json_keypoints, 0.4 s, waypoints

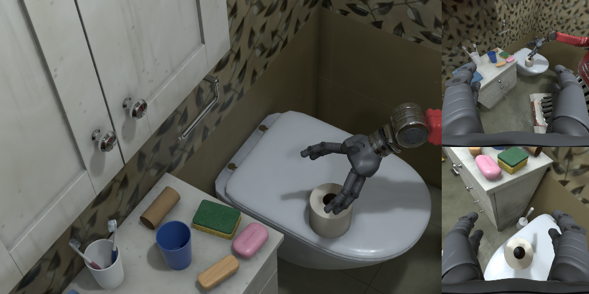R 340 -478 252, 77 -3 -64, 11 -98 17, 126, tips 18 -71 147, 18 71 147, -18 71 147, -18 -71 147. L 471 88 606, 0 -90 -43, -100 2 -5, 126, tips 18 74 147, 18 -74 147, -18 -74 147, -18 74 147. Camera 638 432 1614, -6 -61 -79, -98 18 -7
{"right": {"points": [247.7, -475.1, 328.6, 332.2, -406.6, 239.7, 348.5, -549.6, 265.1], "thumb": [18.4, -71.4, 146.7], "index": [18.4, 70.9, 146.8], "middle": [-18.4, 70.8, 146.5], "ring": [-18.4, -70.7, 146.6]}, "left": {"points": [471.0, 196.3, 657.7, 398.0, 89.8, 602.3, 543.9, 86.4, 609.1], "thumb": [18.4, 74.0, 146.6], "index": [18.4, -74.1, 146.5], "middle": [-18.4, -74.1, 146.5], "ring": [-18.4, 74.1, 146.5]}}

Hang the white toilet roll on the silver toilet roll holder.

{"right": {"points": [164.7, -497.7, 285.9, 263.6, -434.7, 208.5, 252.5, -580.3, 213.8], "thumb": [18.4, -71.8, 146.5], "index": [18.4, 70.8, 146.9], "middle": [-18.4, 70.7, 146.6], "ring": [-18.4, -70.1, 146.6]}, "left": {"points": [470.9, 196.3, 657.7, 398.1, 89.8, 602.2, 543.9, 86.6, 609.2]}}
